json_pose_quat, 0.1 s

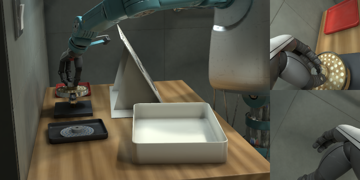R 401 -229 49, 54 1 -84, 78 -38 50, 70, tips 15 4 125, 21 89 125, 4 90 125. L 411 539 107, 0 0 -100, -100 -10 0, 21, tips 14 -30 124, 22 -65 125, 4 -66 125. Base. Camera -837 1308 465, 74 -62 -26, -65 -76 -2
{"right": {"position": [0.401, -0.229, 0.049], "rotation": [0.152, 0.796, 0.536, 0.239], "gripper": 0.070, "thumb": [0.015, 0.004, 0.125], "index": [0.021, 0.089, 0.125], "middle": [0.004, 0.090, 0.125]}, "left": {"position": [0.411, 0.539, 0.107], "rotation": [0.002, 0.740, -0.672, -0.002], "gripper": 0.021, "thumb": [0.014, -0.030, 0.124], "index": [0.022, -0.065, 0.125], "middle": [0.004, -0.066, 0.125]}, "base": [0.000, 0.000, 0.000]}

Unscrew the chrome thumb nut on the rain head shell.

{"right": {"position": [0.401, -0.229, 0.050], "thumb": [0.015, 0.004, 0.124]}, "left": {"rotation": [0.002, 0.839, -0.544, -0.002], "gripper": 0.006, "thumb": [0.017, -0.045, 0.119], "index": [0.021, -0.054, 0.122], "middle": [0.004, -0.061, 0.123]}}
